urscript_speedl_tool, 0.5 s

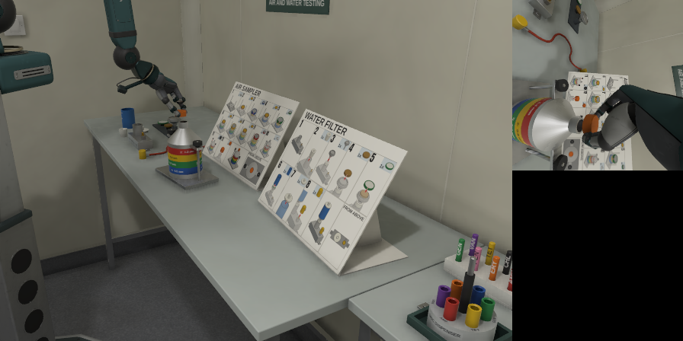R -238 339 1422, 54 82 -19, 33 0 94, 19, tips 15 21 124, 16 65 125, 6 45 63. Base. Camera 1412, 0 36 93, 100 0 0

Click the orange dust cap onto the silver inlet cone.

speedl(in_tool([0.010, -0.002, 0.020, 0.01, -0.01, 0.02]), a=5)
rq_move(243)
set_thumb([0.000, 0.000, 0.000])
set_index([0.000, 0.000, 0.000])
set_middle([0.000, 0.000, 0.000])
set_base([0.000, 0.000, 0.000])
